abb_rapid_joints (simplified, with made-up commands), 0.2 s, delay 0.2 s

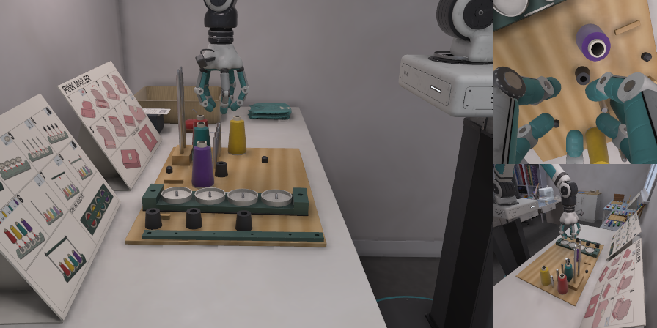R joints 6 34 99 1 47 72, 612 -57 211, 1 1 -100, 20 -98 0, 47, tips 0 -35 146, 29 -9 146, 18 24 146, -18 24 146, -29 -9 146. Torso joints 729. Base. Camera 562 1058 471, -1 -94 -35, -100 1 1
MoveAbsJ [6.2,33.6,99.0,0.5,47.0,71.6], v10, fine, tool0;
g_MoveTo 47.4;
Set_thumb [0.0,-35.0,146.0];
Set_index [28.8,-9.4,145.6];
Set_middle [17.9,24.2,145.7];
Set_ring [-17.8,24.2,145.6];
Set_little [-28.6,-9.3,145.8];
Set_torso [728.7];
Set_base [0.0,0.0,0.0];

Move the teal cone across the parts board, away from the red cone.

MoveAbsJ [10.3,32.5,96.2,0.1,50.8,59.7], v150, fine, tool0;
g_MoveTo 46.3;
Set_thumb [0.0,-33.2,146.2];
Set_index [29.1,-9.6,145.8];
Set_middle [18.6,25.0,146.4];
Set_ring [-18.5,25.4,146.3];
Set_little [-30.0,-9.5,146.0];
Set_base [-0.1,0.1,0.0];
